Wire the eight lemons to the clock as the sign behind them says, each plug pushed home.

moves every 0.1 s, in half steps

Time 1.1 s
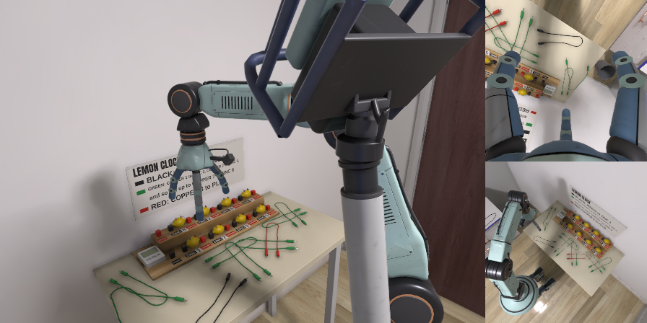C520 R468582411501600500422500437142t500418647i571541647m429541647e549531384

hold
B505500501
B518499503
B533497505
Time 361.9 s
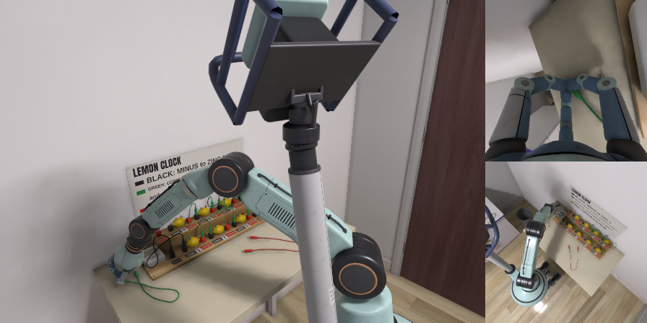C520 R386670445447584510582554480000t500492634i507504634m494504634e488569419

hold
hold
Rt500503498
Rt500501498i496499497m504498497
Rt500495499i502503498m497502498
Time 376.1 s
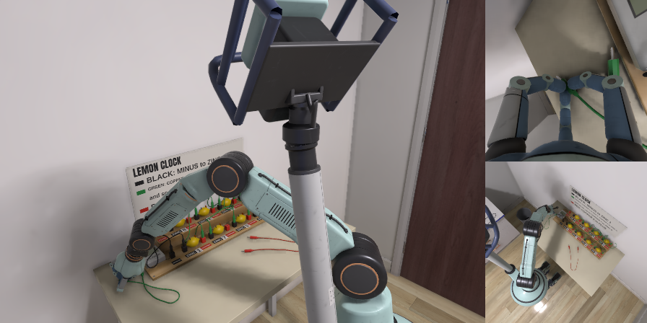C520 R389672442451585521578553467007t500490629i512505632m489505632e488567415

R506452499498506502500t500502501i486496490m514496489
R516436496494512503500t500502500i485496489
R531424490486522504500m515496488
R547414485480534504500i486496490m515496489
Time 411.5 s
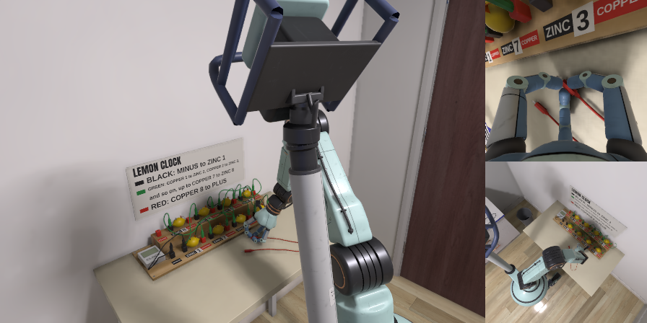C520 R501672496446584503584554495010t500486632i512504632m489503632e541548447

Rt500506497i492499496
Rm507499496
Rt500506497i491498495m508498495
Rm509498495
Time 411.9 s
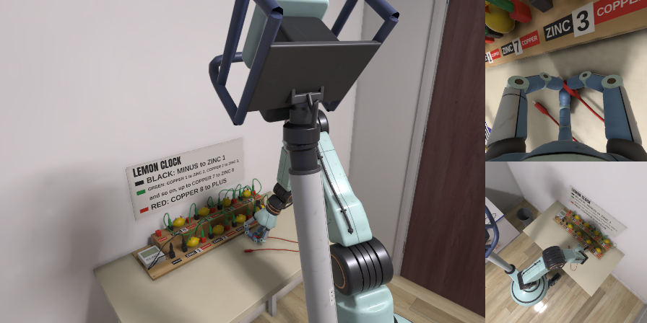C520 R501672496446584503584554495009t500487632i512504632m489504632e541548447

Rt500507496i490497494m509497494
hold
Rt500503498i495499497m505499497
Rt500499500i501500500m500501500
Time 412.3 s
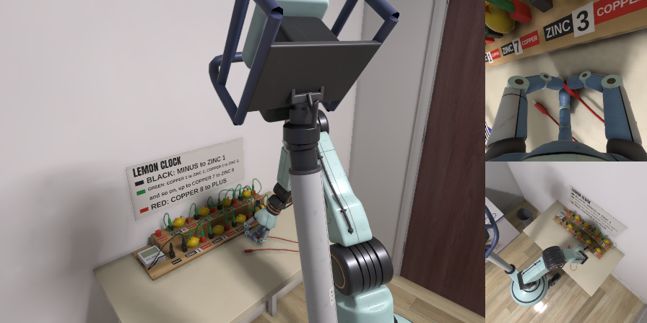C520 R501672496446584503584554495009t500487632i512504632m489503632e541548447

Rt500497500i502501500m498501500
Rt500495500i504503500m496503500
Rt500491502i508507501m491507501
Rt500492501i509509502m490509502
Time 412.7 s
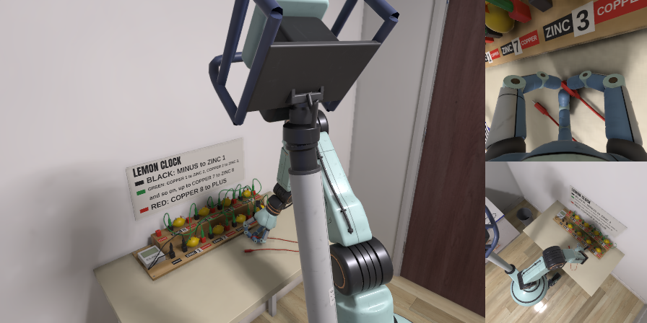C520 R501673496446584503584554495014t500481632i513503630m487503630e541548447

Rt500496500i510510503m489510503
Rt500500499i508510503m491510503
Ri507510503m492510503
Ri506510503m494510503
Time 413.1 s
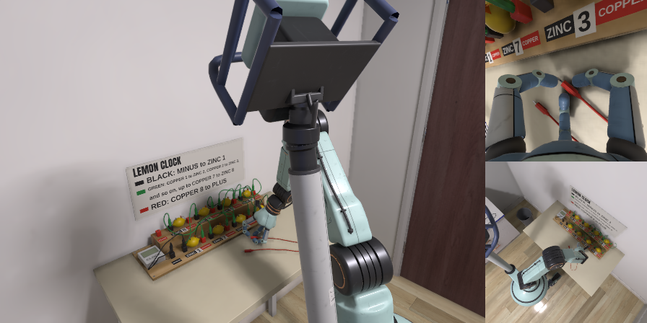C520 R501672496446584503584554495027t500478632i520508631m480508630e541548447

Ri505510504m495510504
Ri504510504m496510504
Ri503510504
Ri503510505m497510505
Ri502511505m498510505
R506510499500494502500m498511505
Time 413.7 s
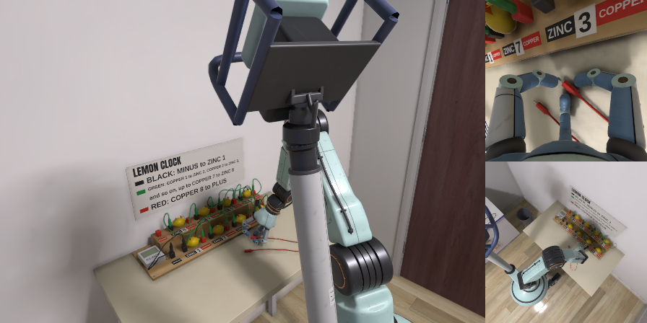C520 R501672496446584503584554495029t500478632i521510631m479510631e541547447

R508506499500488502500m499511505
R508508499498488500500
R506514499i502510504
R504516500i501509504m499509504
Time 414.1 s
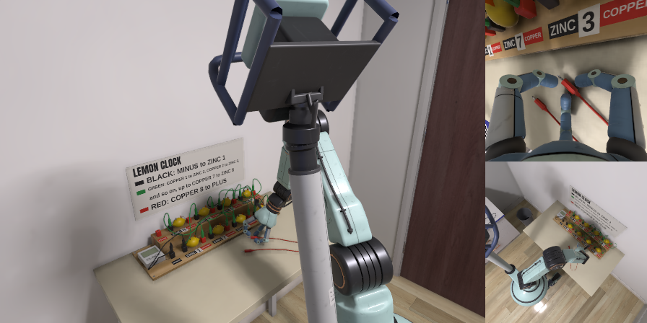C520 R502671496446584499584554501029t500478632i520511632m480511633e542548447

R504516500
hold
Rm500510504
Ri500509503m501509503
Rt500504500i496501501m505501501
Ri495499500m505499500
Rt500504500i495499500m505499500
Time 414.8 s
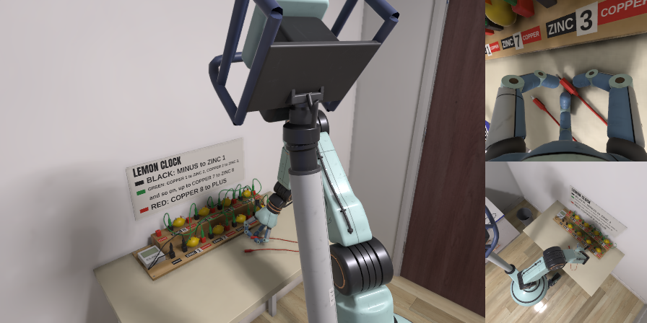C520 R502672496446584499584554501025t500480632i519509632m482509632e542548448

Rt500503500i495500500m505499500
Rt500503501i495500501
Rt500503501m505500501
Rt500499500i496500501m505500501
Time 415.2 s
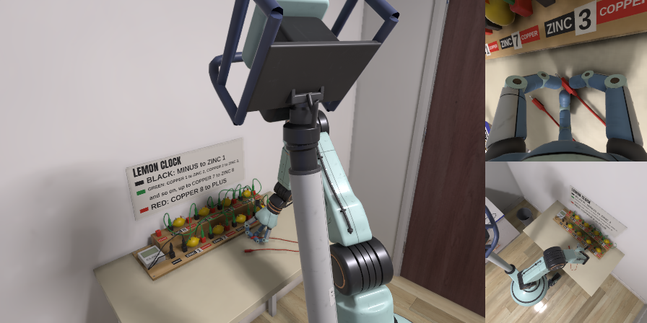C520 R502672496447584499584553501014t500484633i514505632m487505632e542548448

Ri495500500
Ri495500500m501502500
Rt500501500i498502500m502502500
Rt500504498i495500497m506500497
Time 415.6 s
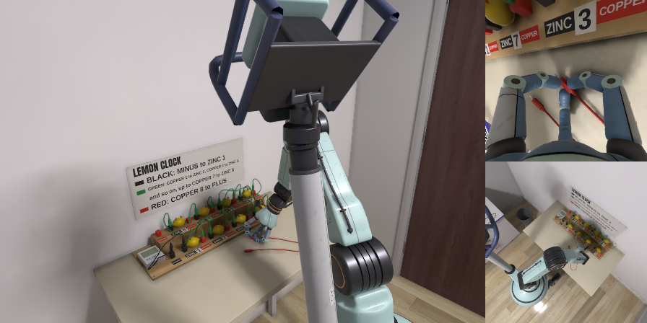C520 R502672496446584499584554501012t500483632i512504632m488504632e542548448

Rm507499497
Rm506499497
Rt500502500i494500497m506499497
Ri493499496m507499496
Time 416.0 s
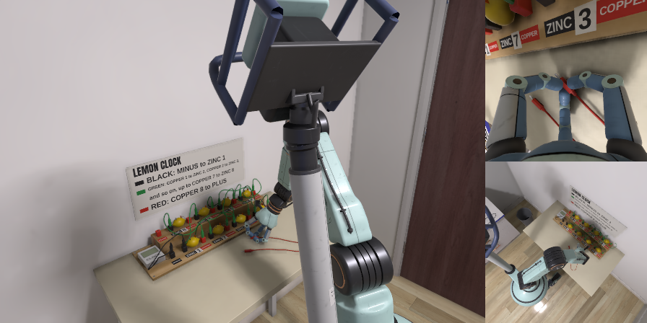C520 R502672496446584499584554501009t500486630i512504632m489503632e542548448

Rt500502500i492499495m508499495
hold
R496498500i490498494m510498494
R494482501
R492458499502496500500t500502500i488497493m511497493
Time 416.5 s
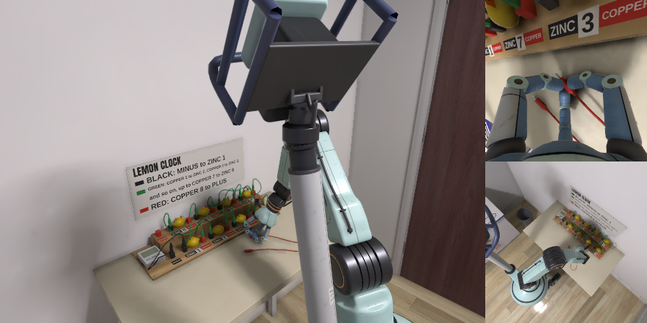C520 R502670496446584498584554501009t500487630i512504632m489504632e542548447

R489438493508490497500i488497492m512497492
R480424484515480492500t500503499i487497491m513497491
R469414473520466486500i486497490m514496490
R457408461526454481500i485496489m515496489
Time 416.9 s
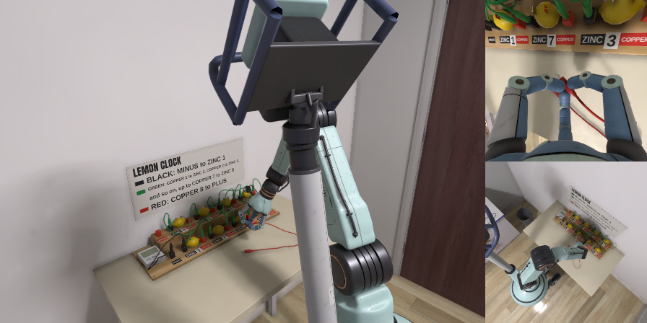C520 R497653492453588500586545525007t500489629i512504632m489504632e542539434

R450410449531446476500t500501501
R445414442537442472500
R443414442541438471500i485497489m515497489
R432418453545436471500
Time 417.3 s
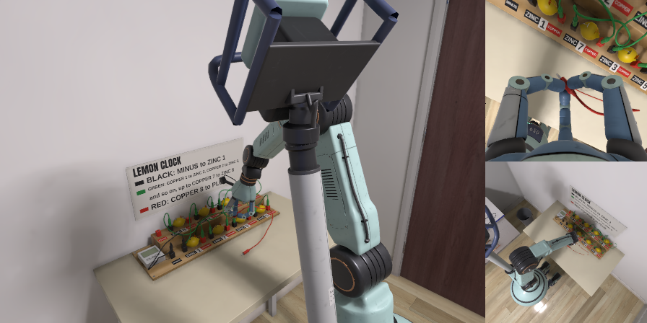C520 R487637481468595508574520564007t500489629i512504632m489504632e544530414

R418428473549436472500
R410452504549442474500t500500501
R405474535551448472500i485497489
R404492555549456474500t500500502
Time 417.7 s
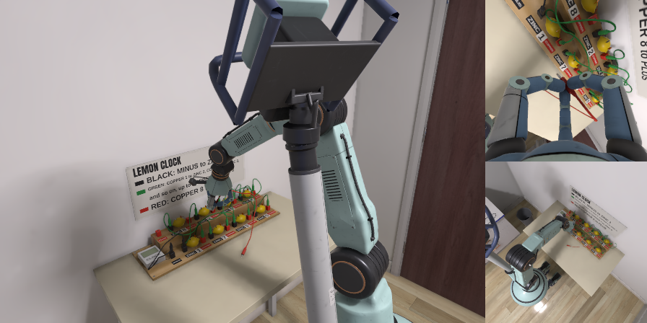C520 R469625482480593532539477589007t500490629i512504632m489504632e540530411

R403500564550460476500m516498489
R407504565548462480500
R409508565547466485500t500499502
R417522564543470485500i484498488m516497488
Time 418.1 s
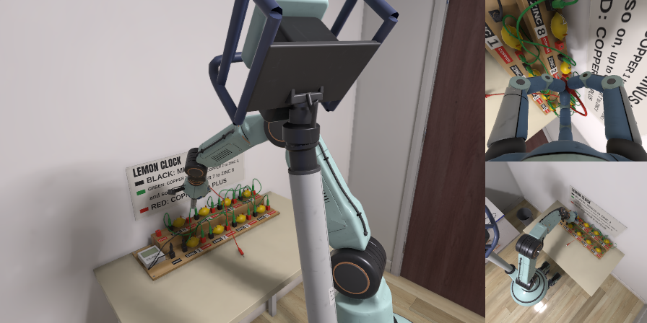C520 R445625498481578560505440580007t500490630i512504632m489504632e525537419

R427544561534474484500
R447562550526480483500
R472570535516484484500
R490566521509490489500
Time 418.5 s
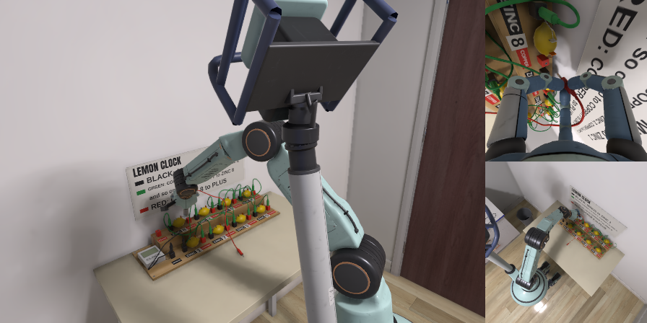C520 R435638507480569569487428568008t500488631i511505632m489504632e512548426

R500556514503496494500
R501536508502498498500
R502516504m517498487
Rt500507495i486493490m514494490
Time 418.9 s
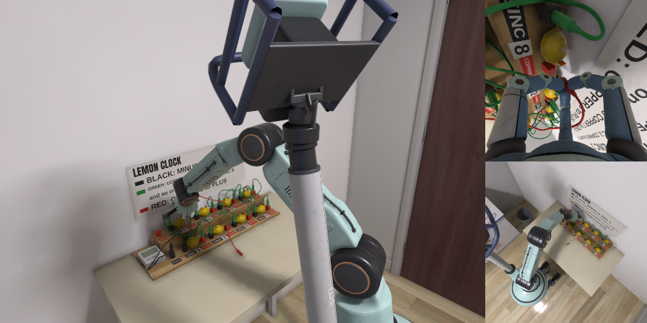C520 R435644509480569570484428567008t500488631i511505632m489505632e509552428

hold
hold
Rt500504499
Rm515494490
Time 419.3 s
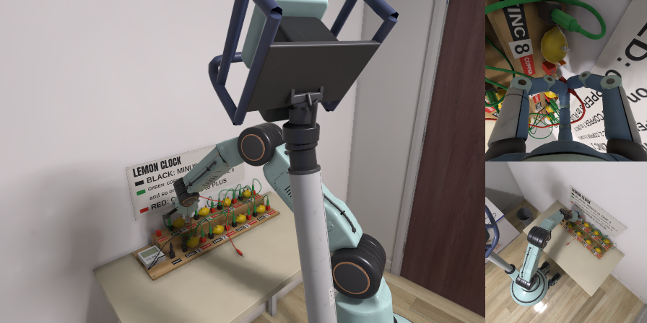C520 R435644509480569570485428567004t500493626i511503633m489503633e509552428

hold
R500500502
hold
hold
hold
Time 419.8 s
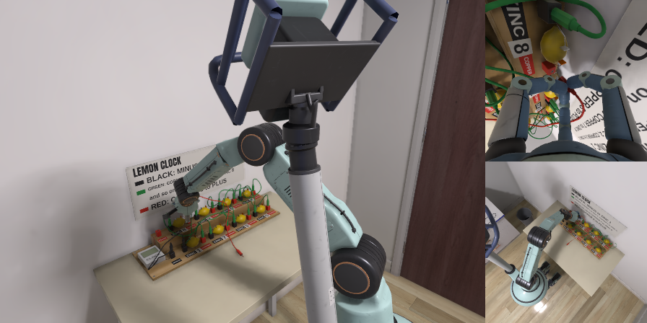C520 R435644509480569570485428567004t500493627i512503633m489503634e509552428

hold
R502502500
R504506500504494496500
R504508502507490489500
R504510502509488487500
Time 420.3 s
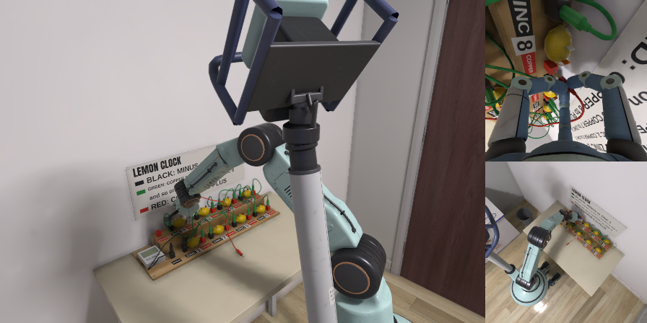C520 R436645509480568571478426564004t500493627i512503633m489503634e509552428

R504512502507488489500
R504508502505492493500
R502502500
hold
